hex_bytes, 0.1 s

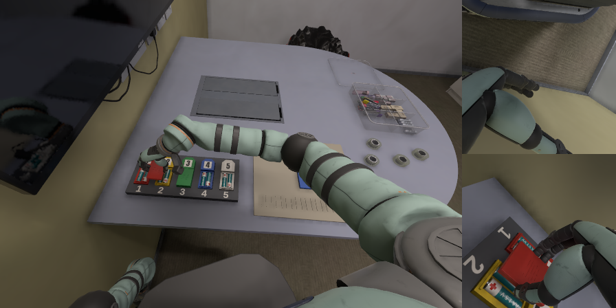R -214 511 295, -8 100 -1, -99 -8 6, 40, tips 13 12 105, 17 64 105, 3 65 105. L -302 858 -136, -35 5 -94, -20 -98 2, 81, tips 13 10 103, 18 -89 104, 3 -90 105. Base. Head -17 46. Camera 1326, 4 81 58, 100 -5 0

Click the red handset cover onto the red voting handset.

8118CA836800800800B128008008008008008008008008007FB7FD802800800800000800800800800800800800800800800800800800800
